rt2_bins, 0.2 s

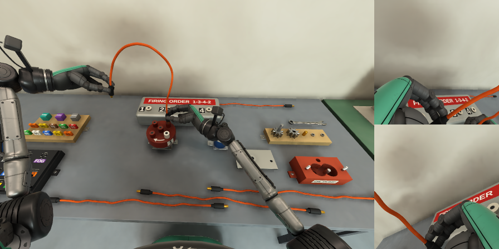R 513 82 134, 1 99 -14, 100 -1 2, 8, tips 16 32 124, 25 54 125, 5 56 126, -10 42 56, -22 42 51. L 508 265 257, -7 -88 -47, -100 8 0, 8, tips 15 -33 125, 25 -54 125, 7 -58 126, -10 -43 56, -22 -42 51. Base. Camera 100 3 532, 68 2 -74, 3 -100 0

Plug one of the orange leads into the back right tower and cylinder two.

0 128 128 124 128 128 128 255 128 128 128 128 128 128 128 128 128 128 128 128 128 128 128 128 128 128 128 128 128 255 128 128 128 128 128 128 128 128 128 128 128 128 128 128 128 128 128 128
